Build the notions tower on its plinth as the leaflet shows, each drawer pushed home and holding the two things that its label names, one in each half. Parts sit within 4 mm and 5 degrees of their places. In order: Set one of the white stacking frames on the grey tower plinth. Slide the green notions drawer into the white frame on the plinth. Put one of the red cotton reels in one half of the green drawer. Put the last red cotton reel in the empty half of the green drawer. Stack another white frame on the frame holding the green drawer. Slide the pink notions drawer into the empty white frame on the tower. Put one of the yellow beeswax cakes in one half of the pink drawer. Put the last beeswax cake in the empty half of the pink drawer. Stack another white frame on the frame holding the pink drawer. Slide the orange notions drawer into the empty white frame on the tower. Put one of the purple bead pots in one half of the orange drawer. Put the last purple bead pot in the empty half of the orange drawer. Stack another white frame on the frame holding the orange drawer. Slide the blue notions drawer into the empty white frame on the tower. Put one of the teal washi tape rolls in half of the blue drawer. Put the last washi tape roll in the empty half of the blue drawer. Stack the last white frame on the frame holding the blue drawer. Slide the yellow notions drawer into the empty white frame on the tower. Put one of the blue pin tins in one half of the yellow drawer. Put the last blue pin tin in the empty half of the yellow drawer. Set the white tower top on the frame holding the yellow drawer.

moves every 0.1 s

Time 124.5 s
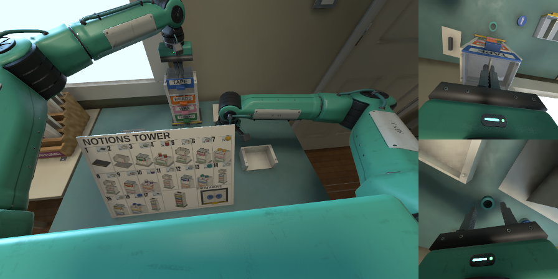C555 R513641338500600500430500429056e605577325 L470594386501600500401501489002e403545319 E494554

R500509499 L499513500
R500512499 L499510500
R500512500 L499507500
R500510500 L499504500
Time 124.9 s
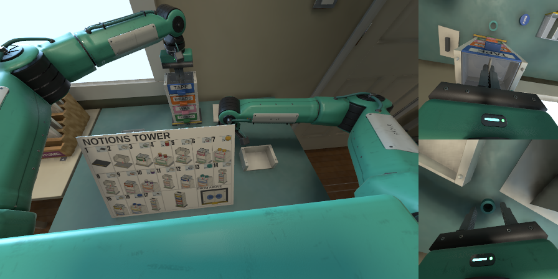C555 R513646338500600500430500429056e605580325 L469599386501600500401501489002e403548319 E494554

R500506499 L500501500
R500503498 L500499500
hold
hold
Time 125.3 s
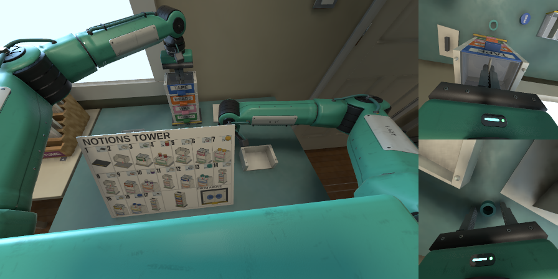C555 R513648337500600500430500429056e605581324 L469599387501600500401501489002e403548319 E494554

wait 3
L500499499
hold
hold
R499499500500500500476 L500499499500500500514
hold
R500499499
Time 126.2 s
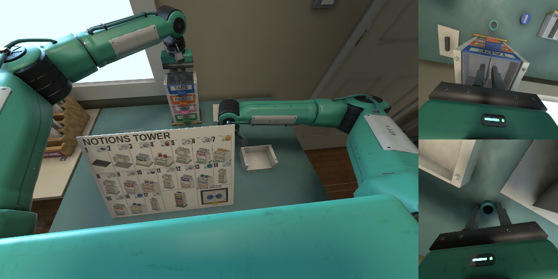C555 R513648338500600500430500429034e605581325 L470599387501600500401501489016e404548319 E494554

hold
hold
hold
R500494500 L499492499
R500485503500503500500 L500483499
